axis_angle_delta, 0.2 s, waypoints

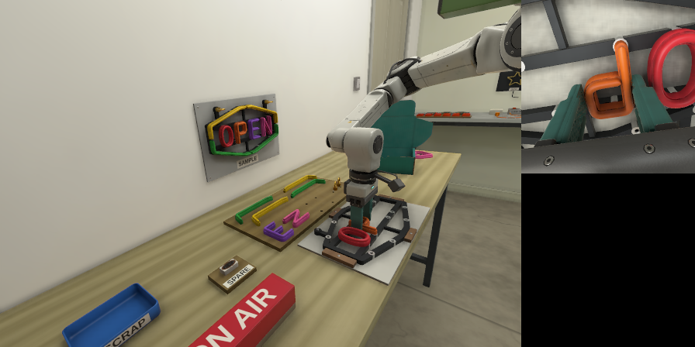R 612 45 21, -1 0 -100, 1 100 0, 51. Base. Camera 391 653 396, 66 -67 -33, -73 -68 -9

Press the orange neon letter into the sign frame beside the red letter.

position: 0.0 0.0 -1.1; rotation: -0.01 -1.00 -0.07 0.3; gripper: 4.1
base: 0.0 0.0 0.0
